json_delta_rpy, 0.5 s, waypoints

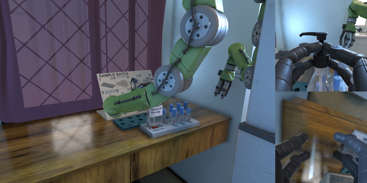R 357 -350 921, 18 9 -98, -39 92 1, 41, tips 19 -29 146, 18 29 147, -18 29 146, -18 -29 146. L 427 77 989, 24 -95 17, -97 -25 -2, 0, tips 18 7 143, 18 -6 142, -18 -20 147, -18 20 147. Base. Camera -331 592 1206, 85 -47 -25, -48 -88 1

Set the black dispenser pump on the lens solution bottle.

{"right": {"position": {"x": -0.1, "y": 0.1, "z": 0.0}, "thumb": {"thumb_x": 0.0, "thumb_y": 0.3, "thumb_z": -0.7}, "index": {"index_x": 0.0, "index_y": -0.5, "index_z": -0.3}, "middle": {"middle_x": 0.0, "middle_y": -0.1, "middle_z": 0.1}, "ring": {"ring_x": 0.0, "ring_y": -0.3, "ring_z": 0.1}}, "left": {"position": {"x": -0.2, "y": -0.5, "z": -8.1}, "thumb": {"thumb_x": 0.0, "thumb_y": -7.6, "thumb_z": -3.7}, "index": {"index_x": 0.0, "index_y": 10.6, "index_z": -5.9}, "middle": {"middle_x": 0.0, "middle_y": 26.5, "middle_z": -11.6}, "ring": {"ring_x": 0.0, "ring_y": -26.9, "ring_z": -11.5}}}
